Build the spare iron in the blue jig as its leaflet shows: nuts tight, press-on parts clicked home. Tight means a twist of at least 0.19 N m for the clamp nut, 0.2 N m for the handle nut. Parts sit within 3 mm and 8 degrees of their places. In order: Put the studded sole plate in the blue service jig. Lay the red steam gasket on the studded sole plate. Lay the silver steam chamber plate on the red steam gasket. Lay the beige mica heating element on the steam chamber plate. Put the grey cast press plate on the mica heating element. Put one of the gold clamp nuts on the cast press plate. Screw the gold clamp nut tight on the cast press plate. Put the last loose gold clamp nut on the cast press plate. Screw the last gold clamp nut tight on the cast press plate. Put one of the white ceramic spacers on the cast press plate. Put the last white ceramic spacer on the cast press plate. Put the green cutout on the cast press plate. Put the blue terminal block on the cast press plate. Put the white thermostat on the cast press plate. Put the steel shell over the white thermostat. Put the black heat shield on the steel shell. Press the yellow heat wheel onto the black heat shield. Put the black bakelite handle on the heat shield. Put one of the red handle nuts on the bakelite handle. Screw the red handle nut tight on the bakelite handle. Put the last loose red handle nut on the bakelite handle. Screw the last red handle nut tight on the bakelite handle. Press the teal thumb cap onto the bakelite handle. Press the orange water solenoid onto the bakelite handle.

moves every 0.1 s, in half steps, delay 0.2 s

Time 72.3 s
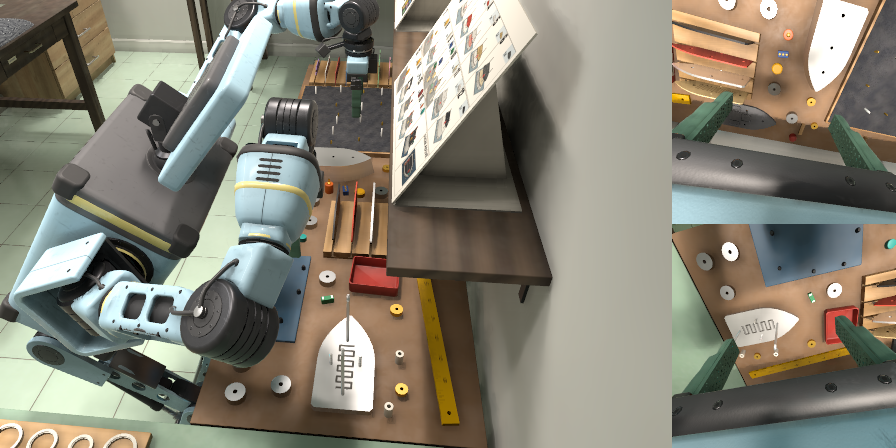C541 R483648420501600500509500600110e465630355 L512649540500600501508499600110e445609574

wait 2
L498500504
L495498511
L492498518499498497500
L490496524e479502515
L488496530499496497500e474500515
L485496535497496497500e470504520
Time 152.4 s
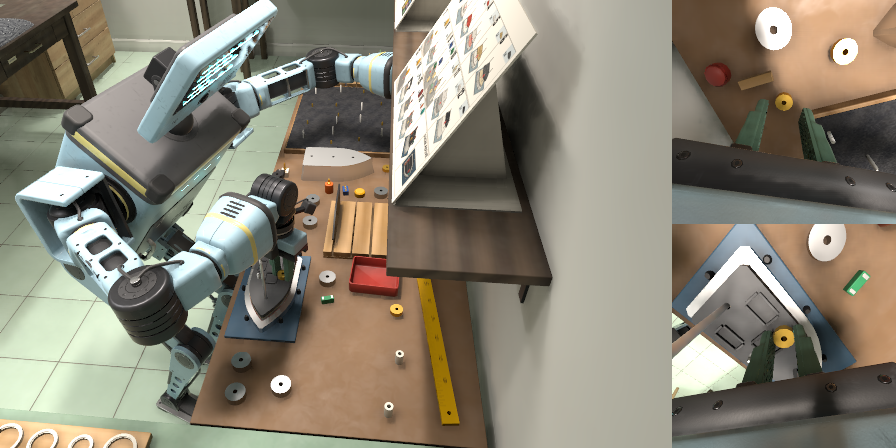C541 R470701444501600499574499433022e426651381 L557704572500600500418500557036e489654609

R500504500500594500500
R500504500500588500500
R500504500500554500500
R500504500500520500500
hold
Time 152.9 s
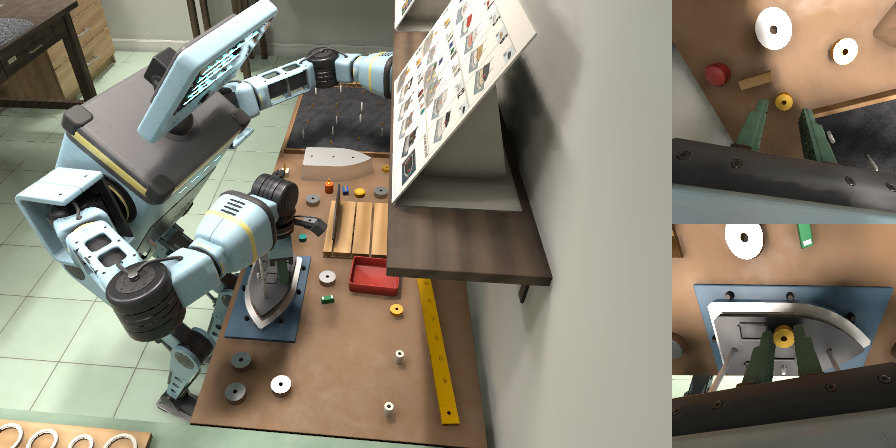C541 R470701444501600499502499400022e425649382 L557704572500600500418500557036e489654609

hold
R500504500500454500515
R500504500500408500513e499506497
R500502500500390500500
R500498500502390501500
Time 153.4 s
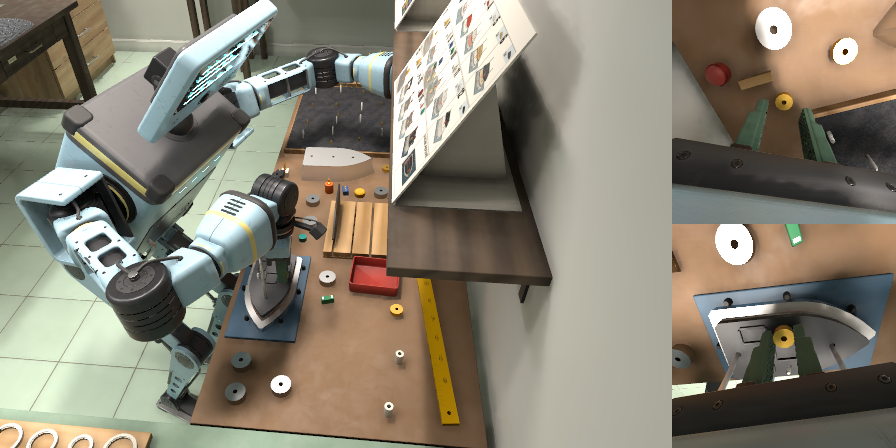C541 R470701444501600499522499402032e426650382 L557704572500600500418500557036e489654609

R500500500502390501500
R500500500500390500500e502506501
R500500500500390500500
R500498500500390500500
R500500500500390500500
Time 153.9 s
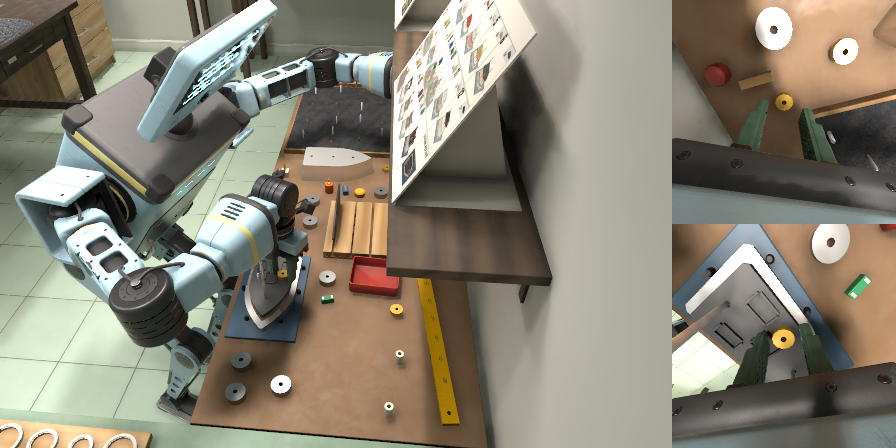C541 R470701444501600499598499479035e426653381 L557704572500600500418500557036e489654609

R500500500500404500465e502506501
R500500500500482500500
R500498500500564500500
R500500500500604500500e499488502
R500500500500612500500
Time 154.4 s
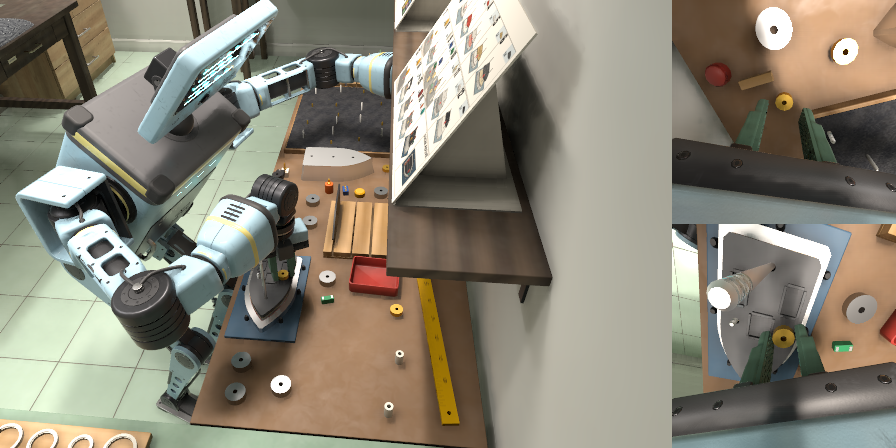C541 R470701444501600499597499525022e426654381 L557704572500600500418500557036e489654609

R500500500500610500500
R502500501500612500500e499486502
R502500501500610500500
R502500501500610500500
R500498500500610500500
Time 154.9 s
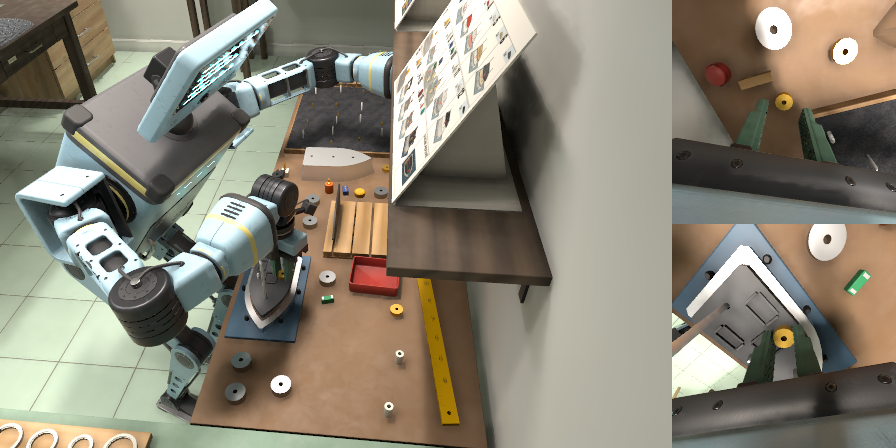C541 R470701444500600499563499423021e426651381 L557704572500600500418500557036e489654609

R500498500500596500515
R502498501500520500514e501492503
R502498501500436500500
R502498501500396500500
R502498501500388500500
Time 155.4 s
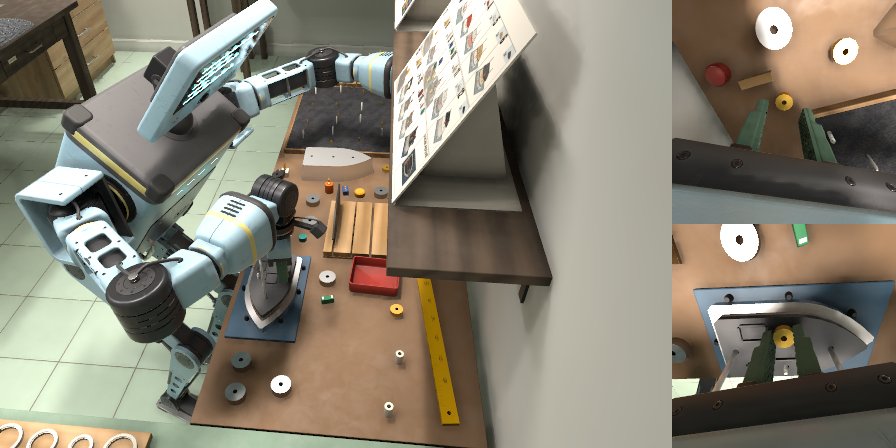C541 R470701444500600499531499405021e425650381 L557704572500600500418500557036e489654609

R502498501500388500500e502504501
R500500500500388500500
R498500499500390500500
R498502499500390500500
R500502500500390500500e499508497
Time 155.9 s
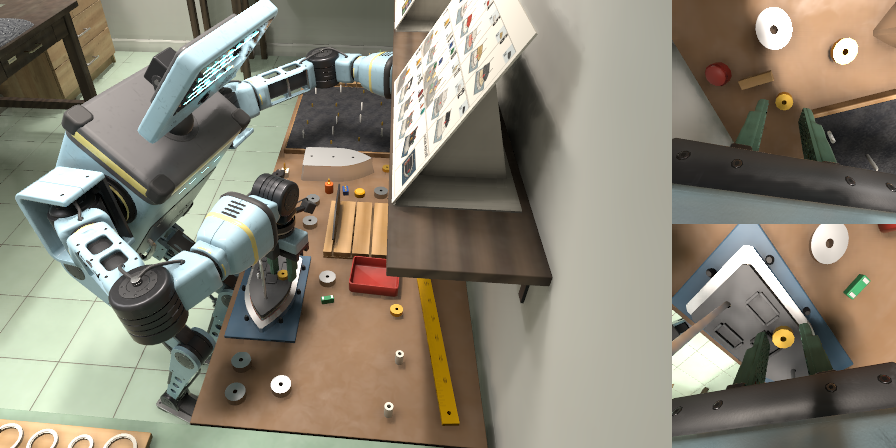C541 R470700444501600499595499469035e426653381 L557704572500600500418500557036e489654609

R502500501500404500465
R500500500500482500500
R500500500500564500500
R500500500500602500500e498490499
R500500500500612500500
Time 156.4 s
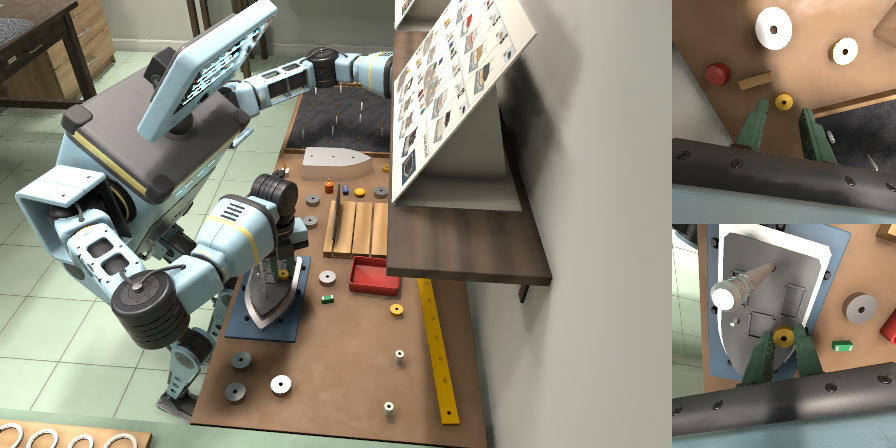C541 R470701444501600499599499516022e426654381 L557704572500600500418500557036e489654609

R500500500500610500500
R500500500500610500500e499488502
R500500500500612500500
R500500500500612500500
R500500500500610500500e499488502
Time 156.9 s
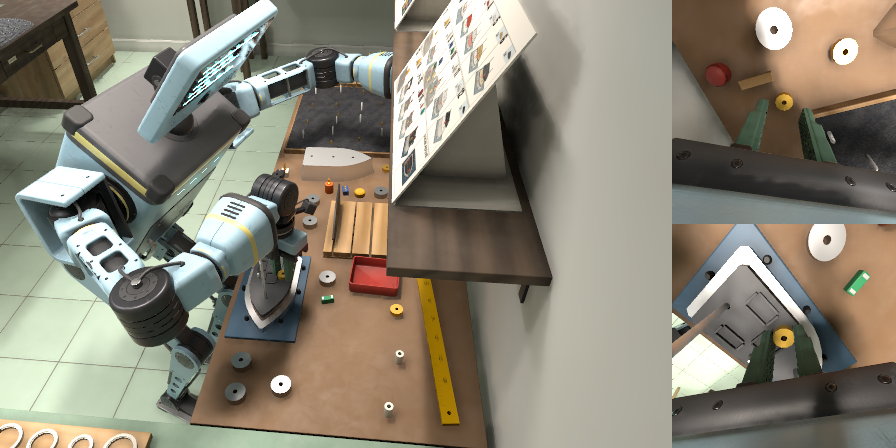C541 R470701444501600499563499422022e426651381 L557704572500600500418500557036e489654609

R500500500500602500500
R500500500500564500500
R500500500500522500500
hold
hold
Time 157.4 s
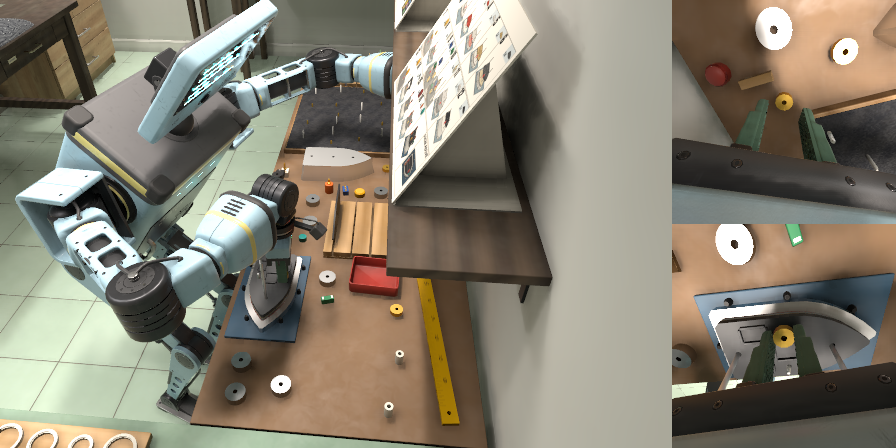C541 R470701444500600499499499400022e425650382 L557704572500600500418500557036e489654609

R500500500500454500515
R500500500500408500513e502506501
R500500500500392500500
R500500500500390500500
R500502500500388500500e502508501
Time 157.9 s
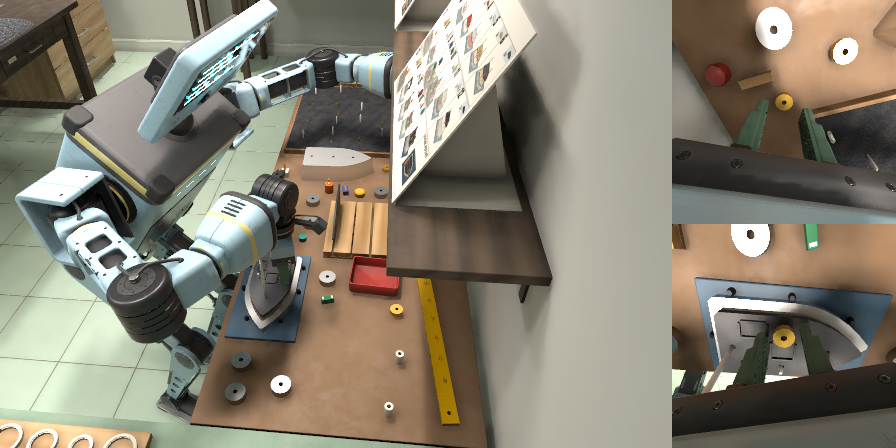C541 R470700444501600499541499409035e426651382 L557704572500600500418500557036e489654609

R500500500500388500500
R500500500500390500500
R500502500500390500500
R502500501500390500500e502506501
R500500500500406500465
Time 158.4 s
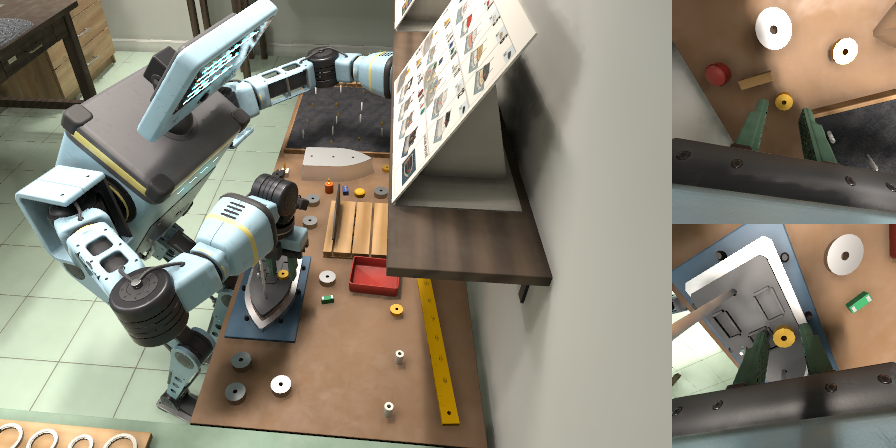C541 R470701444501600499600499500035e426654381 L557704572500600500418500557036e489654609

R500500500500482500500
R500500500500564500500
R502500501500604500500e501488503
R502500501500610500500
R502500501500610500500
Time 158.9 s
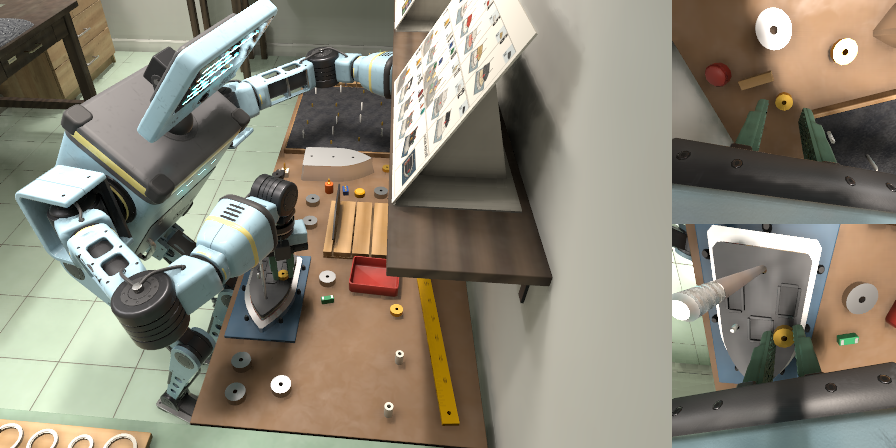C541 R470701444501600499600499495021e426653382 L557704572500600500418500557036e489654609

R502500501500610500500e498490499
R502500501501610498500
R502500501501610498500
R502500501500610500500e497482501
R502500501500596500515
